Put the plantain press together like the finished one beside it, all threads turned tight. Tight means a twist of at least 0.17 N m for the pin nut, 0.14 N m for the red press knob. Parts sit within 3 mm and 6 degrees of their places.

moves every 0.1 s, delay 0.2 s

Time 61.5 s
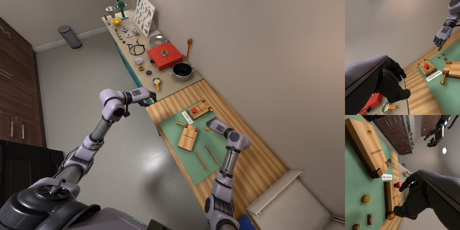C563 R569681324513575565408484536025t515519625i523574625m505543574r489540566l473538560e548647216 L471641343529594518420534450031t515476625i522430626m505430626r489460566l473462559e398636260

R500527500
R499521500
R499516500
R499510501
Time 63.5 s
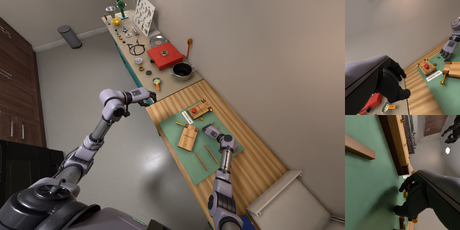C563 R569706324513575565408485536022t514521624i523573625m505543574r489540566l473538560e551645219 L471641343529594518420534450031t515476625i522430626m505430626r489460566l473462559e398636260

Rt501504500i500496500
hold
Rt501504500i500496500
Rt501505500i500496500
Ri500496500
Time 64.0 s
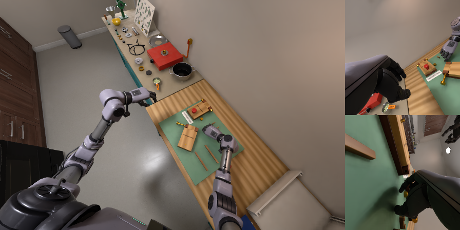C563 R569706324513575565408485536019t514522624i522569625m505543574r489540566l473538560e551645219 L471641343529594518420534450031t515476625i522430626m505430626r489460566l473462559e398636260

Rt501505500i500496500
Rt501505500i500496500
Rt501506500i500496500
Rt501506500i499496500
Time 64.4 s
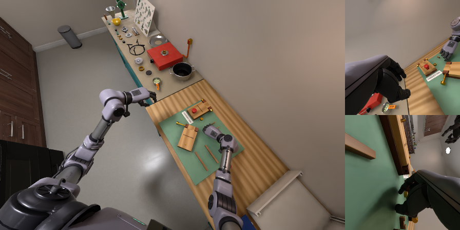C563 R569706324513575565408485536014t514526625i522565625m505543574r489540566l473538560e551645219 L471641343529594518420534450031t515476625i522430626m505430626r489460566l473462559e398636260

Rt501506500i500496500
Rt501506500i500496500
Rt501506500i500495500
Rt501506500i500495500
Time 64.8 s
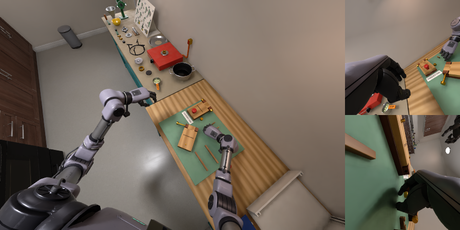C563 R569706324512575565408485535005t514531625i522560625m505543574r489540566l473538560e552645219 L471641343529594518420534450031t515476625i522430626m505430626r489460566l473462559e398636260

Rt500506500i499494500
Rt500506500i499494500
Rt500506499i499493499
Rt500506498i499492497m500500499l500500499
